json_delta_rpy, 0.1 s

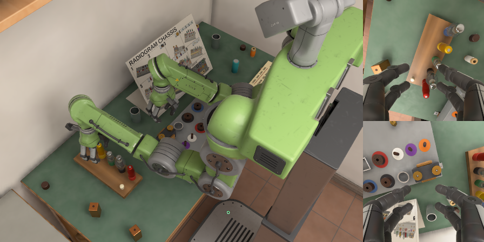R 460 11 202, 0 1 -100, 26 97 1, 42, tips 18 -29 146, 18 29 146, -18 29 147, -18 -29 147. L 551 282 184, 0 -1 -100, 33 -94 1, 50, tips 18 33 147, 18 -33 147, -18 -33 147, -18 33 147. Base. Camera -115 659 1341, 35 -47 -81, -79 -61 1

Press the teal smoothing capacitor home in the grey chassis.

{"right": {"position": {"x": 2.9, "y": -22.8, "z": -3.1}, "rotation": {"roll": 0.2, "pitch": -0.2, "yaw": -0.6}}}
